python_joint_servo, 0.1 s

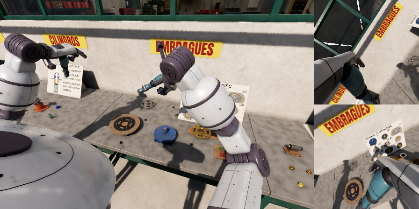R joints 103 28 -34 121 64 -112 125, 672 -15 375, 13 75 -65, 74 -51 -44, 85, tips 21 -14 152, 22 129 153, 9 54 93. L joints 91 53 -9 113 48 -89 0, 751 438 446, 53 26 -81, -84 31 -45, 86, tips 21 14 152, 22 -129 153, 9 -55 93. Torso joints 368. Base. Camera 113 -175 704, 80 20 -57, 23 -97 -2
right.servo_j([1.799, 0.491, -0.587, 2.109, 1.117, -1.960, 2.180])
right.gripper.move(0.085)
right.move_thumb(0.021, -0.014, 0.152)
right.move_index(0.022, 0.129, 0.153)
right.move_middle(0.009, 0.054, 0.093)
left.servo_j([1.590, 0.923, -0.165, 1.975, 0.838, -1.557, -0.002])
left.gripper.move(0.086)
left.move_thumb(0.021, 0.014, 0.152)
left.move_index(0.022, -0.129, 0.153)
left.move_middle(0.009, -0.055, 0.093)
torso.move(0.368)
base.move(0.000, 0.000, 0.000)

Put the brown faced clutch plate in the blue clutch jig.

right.move_thumb(0.021, -0.013, 0.152)
left.servo_j([1.549, 0.992, -0.247, 1.935, 1.072, -1.428, 0.060])
left.move_thumb(0.021, 0.013, 0.152)
left.move_index(0.022, -0.130, 0.153)
